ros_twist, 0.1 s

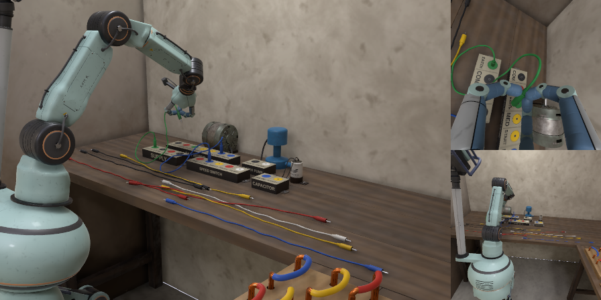R 578 117 173, 31 64 -70, 94 -31 14, 6, tips 0 -15 132, 5 5 131, -8 7 131. Base. Camera -760 -1315 560, 72 64 -26, 66 -75 -1

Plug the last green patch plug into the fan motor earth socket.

twist: {linear: {x: 0.163, y: -0.003, z: -0.142}, angular: {x: 0.37, y: 0.06, z: -0.08}}
gripper: {position: 0.000}
thumb: {thumb_x: 0.000, thumb_y: 0.000, thumb_z: 0.000}
index: {index_x: 0.000, index_y: 0.000, index_z: 0.000}
middle: {middle_x: 0.000, middle_y: 0.000, middle_z: 0.000}
cmd_vel: {linear: {x: 0.000, y: 0.000}, angular: {z: 0.00}}
